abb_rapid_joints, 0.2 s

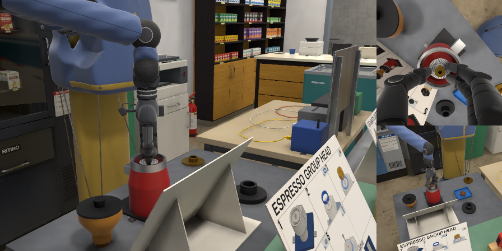R joints 105 52 -117 106 -73 4 3, 729 -368 190, 0 0 -100, -77 64 0, 33, tips 0 -29 176, 15 27 178, -15 27 178. Torso joints 734. Base. Camera 1568 -1038 588, -68 68 -28, 71 71 0
MoveAbsJ [104.7,51.5,-117.4,106.0,-72.5,4.3,2.7], vmax, fine, tool0;
g_MoveTo 33.1;
Set_thumb [0.0,-28.7,176.1];
Set_index [15.2,26.6,178.0];
Set_middle [-15.2,27.2,177.8];
Set_torso [734.3];
Set_base [0.0,0.0,0.0];

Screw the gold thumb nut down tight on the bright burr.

MoveAbsJ [105.7,51.1,-118.9,106.0,-71.7,4.8,-21.0], vmax, fine, tool0;
g_MoveTo 33.6;
Set_thumb [0.0,-28.5,176.1];
Set_index [15.2,26.9,178.1];
